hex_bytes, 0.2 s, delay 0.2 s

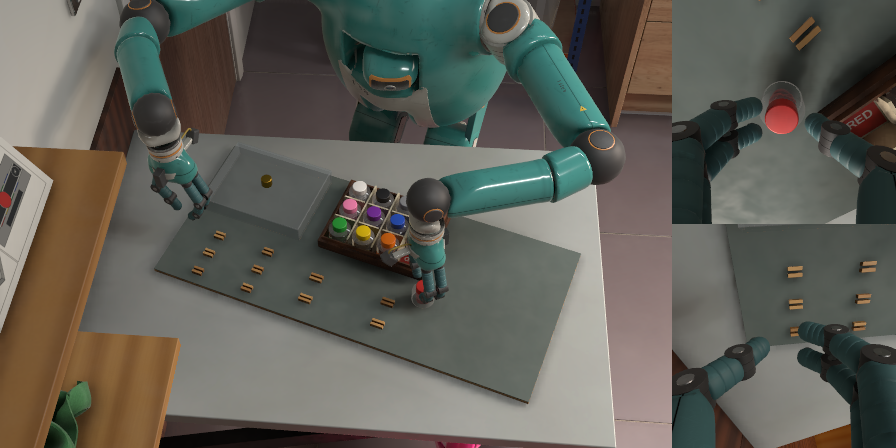R -320 1433 1155, 7 100 -3, 91 -8 -40, 21, tips 0 -20 145, 12 19 146, -12 18 146. L 110 1514 1034, 0 100 0, -37 0 93, 33, tips 0 25 145, 12 -25 147, -12 -25 146. Base. Camera 1577, -2 79 61, 100 3 0

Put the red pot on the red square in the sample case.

800800800800800800D39800800800800800800800800800800800800800800800D868007DA80080082380080081C800800800800
